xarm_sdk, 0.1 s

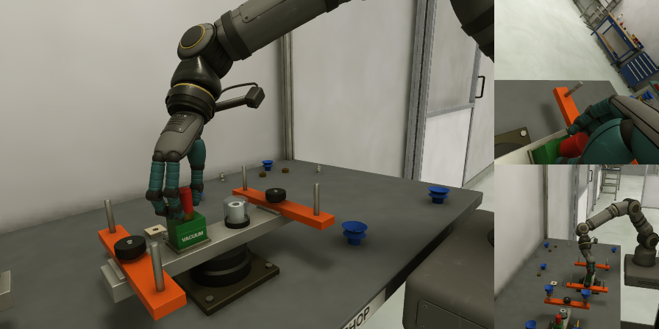R 368 359 120, 0 0 -100, -47 88 0, 28, tips 12 19 104, 18 60 105, 3 60 105. Base. Camera 58 506 247, 76 -61 -23, -63 -77 -6
arm.set_servo_cartesian([367.7, 359.5, 120.0, -179.7, -0.1, -151.8])
arm.set_gripper_position(300)
arm.move_thumb(12.3, 18.9, 104.0)
arm.move_index(17.7, 59.9, 104.9)
arm.move_middle(3.4, 60.0, 105.2)
base.move(0.0, 0.0, 0.0)

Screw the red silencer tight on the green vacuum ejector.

arm.set_servo_cartesian([367.6, 359.4, 120.4, -179.7, -0.1, -151.8])
arm.set_gripper_position(244)
arm.move_thumb(12.3, 22.9, 104.0)
arm.move_index(17.7, 54.9, 104.9)
arm.move_middle(3.4, 55.0, 105.2)
